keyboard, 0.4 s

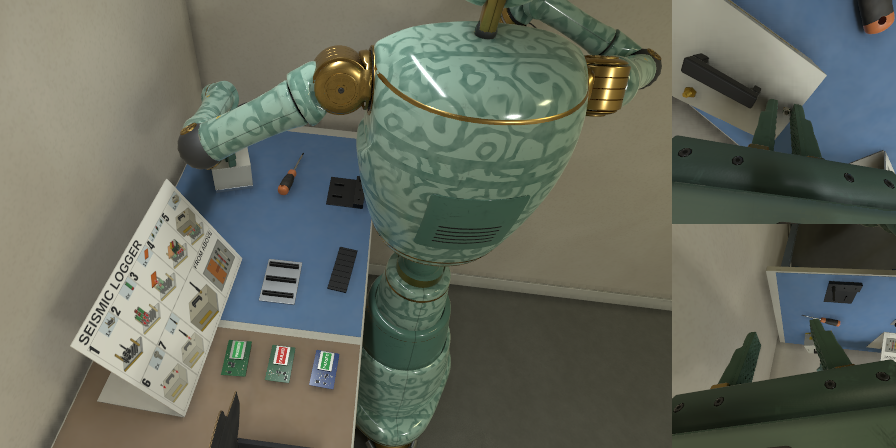R 383 648 1163, -47 85 22, 2 26 -96, 58. L -257 931 1047, 0 100 1, 55 1 -83, 16. Base. Camera 1040, 4 75 66, 100 -5 0

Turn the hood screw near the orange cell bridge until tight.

L> q1
